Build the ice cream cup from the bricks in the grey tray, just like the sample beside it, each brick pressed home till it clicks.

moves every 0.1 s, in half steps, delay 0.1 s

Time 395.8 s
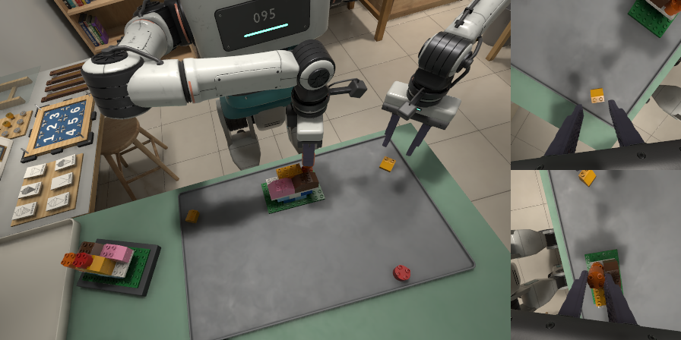C558 R511641341500600501490501400031e438562328 L569651350500600500418500557047e618570404

R498500501
hold
R500502500
R499510498500496500500
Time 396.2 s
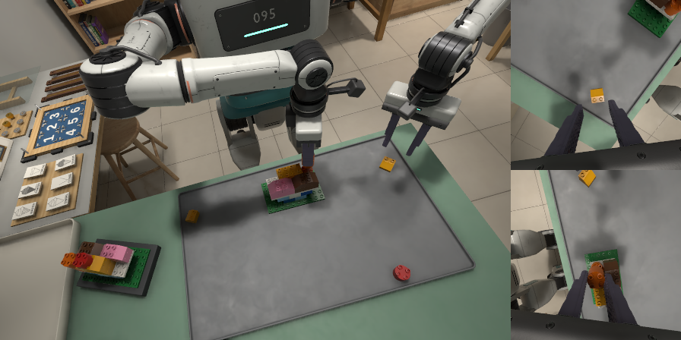C558 R511641341500600500491500400031e437562328 L569651350500600500418500557047e618570404

R499520498500490500500
R498522497
R498518497
R498514497
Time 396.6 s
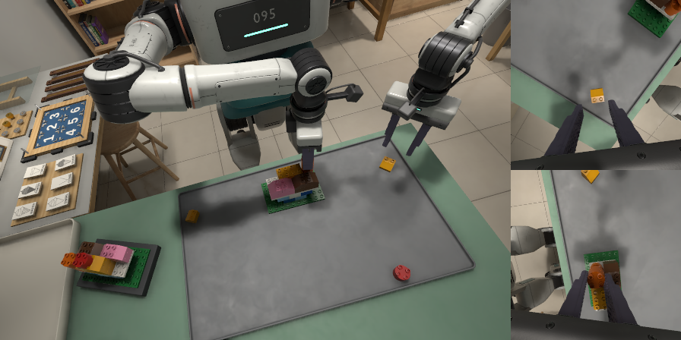C558 R511645341500600500495500400031e437564328 L569651350500600500418500557047e618570404

R499510498
R499508498
R500508500
R500512500
